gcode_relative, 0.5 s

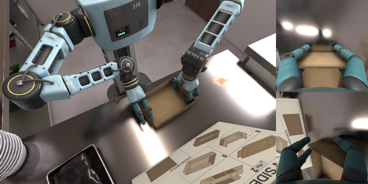R 440 -142 46, 70 -6 -71, -71 9 -70, 58, tips 19 -37 131, 19 37 131, -19 40 131, -19 -38 131. L 432 82 17, 0 4 -100, 100 0 0, 59, tips 19 37 131, 19 -38 131, -19 -38 131, -19 37 131. Base. Camera 634 -245 617, -46 21 -86, 52 85 -7

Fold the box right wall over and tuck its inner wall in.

T1 G91 G1 X5.6 Y-0.5 Z-15.5 A0.2 B14.0 C-0.6 S58.1
T1 M100 (middle) 0.0 -2.6 -0.1
T2 G91 G1 X-0.5 Y0.2 Z0.2 A0.0 B0.0 C0.0 S59.0
